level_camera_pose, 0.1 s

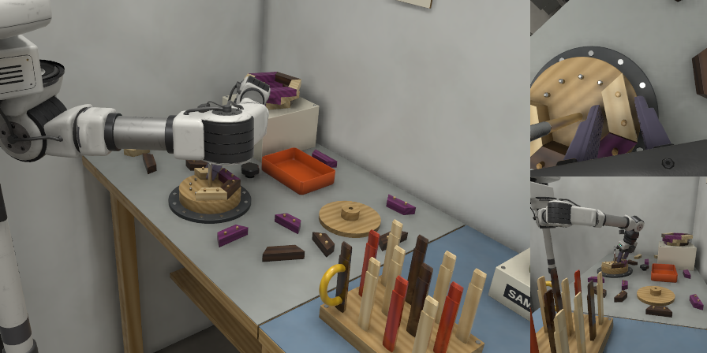R -101 669 1272, -43 90 -5, -12 0 99, 37. Base. Camera 1587, 2 47 88, 100 -5 0
R475667568457590495488500599037 B500500500

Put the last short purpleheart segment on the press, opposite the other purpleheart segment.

R475664568457590496490500600037
